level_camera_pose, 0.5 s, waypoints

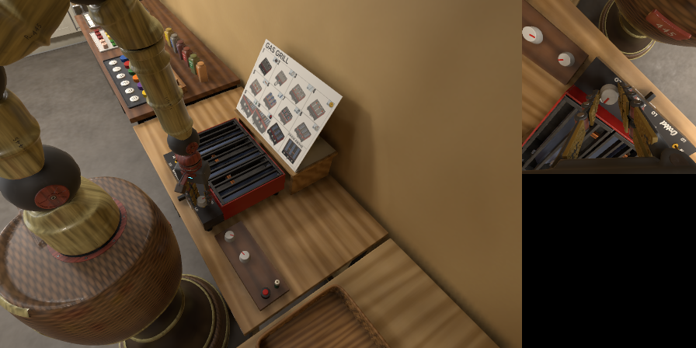R -201 818 548, 1 100 1, -98 1 22, 34. Base. Camera 946, 0 78 62, 100 0 0
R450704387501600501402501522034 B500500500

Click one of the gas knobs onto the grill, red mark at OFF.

R450709387501600501402501522024
